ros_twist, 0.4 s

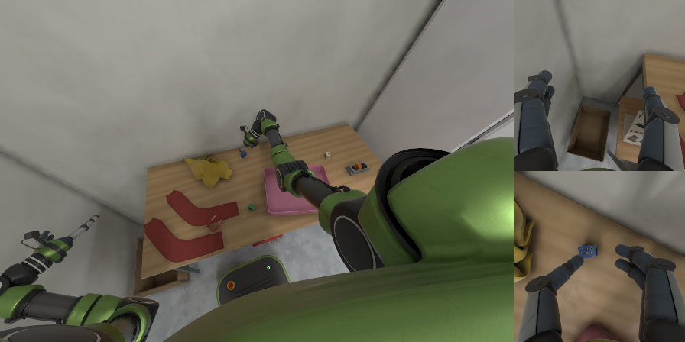R 729 -214 64, 32 13 -94, 43 -90 2, 46, tips 0 -32 145, 12 31 146, -12 31 147. L 519 552 170, 85 8 -51, 8 -100 -2, 126, tips 0 75 145, 12 -74 147, -12 -74 147. Base. Camera 101 -20 821, 51 -21 -84, -37 -93 0

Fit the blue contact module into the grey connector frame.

right_twist: {linear: {x: -0.001, y: -0.002, z: 0.000}, angular: {x: 0.00, y: 0.00, z: 0.00}}
right_gripper: {position: 0.046}
right_thumb: {thumb_x: 0.000, thumb_y: 0.000, thumb_z: 0.000}
right_index: {index_x: 0.000, index_y: 0.000, index_z: 0.000}
right_middle: {middle_x: 0.000, middle_y: 0.000, middle_z: 0.000}
left_twist: {linear: {x: 0.000, y: -0.002, z: 0.002}, angular: {x: 0.00, y: 0.00, z: 0.00}}
left_gripper: {position: 0.126}
left_thumb: {thumb_x: 0.000, thumb_y: 0.000, thumb_z: 0.000}
left_index: {index_x: 0.000, index_y: 0.000, index_z: 0.000}
left_middle: {middle_x: 0.000, middle_y: 0.000, middle_z: 0.000}
cmd_vel: {linear: {x: 0.006, y: 0.067}, angular: {z: 0.000}}
